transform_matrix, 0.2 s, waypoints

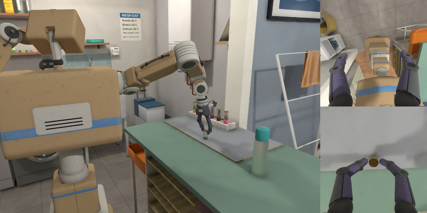R -29 -660 57, 1 -17 -99, -100 -7 0, 27, tips 0 -22 146, 0 22 147. L 404 70 284, 0 0 -100, 0 -100 0, 126, tips 0 75 146, 0 -74 147. Base. Camera -961 -63 501, 90 -34 -27, -36 -93 -2
right matrix: 0.068 -0.998 0.008 -0.029 -0.983 -0.068 -0.169 -0.660 0.170 0.003 -0.986 0.057; gripper: 0.027; thumb: 0.000 -0.022 0.146; index: 0.000 0.022 0.147
left matrix: 1.000 0.000 -0.002 0.404 0.000 -1.000 0.003 0.070 -0.002 -0.003 -1.000 0.284; gripper: 0.126; thumb: 0.000 0.075 0.146; index: 0.000 -0.074 0.147
base: 0.000 0.000 0.000

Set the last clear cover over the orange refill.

right matrix: 0.068 -0.998 0.008 -0.029 -0.983 -0.069 -0.170 -0.659 0.170 0.004 -0.985 0.055; gripper: 0.006; thumb: 0.000 -0.017 0.146; index: 0.000 0.012 0.145
left matrix: 1.000 0.000 -0.001 0.404 0.000 -1.000 0.002 0.070 -0.001 -0.002 -1.000 0.284
base: 0.000 0.000 0.001
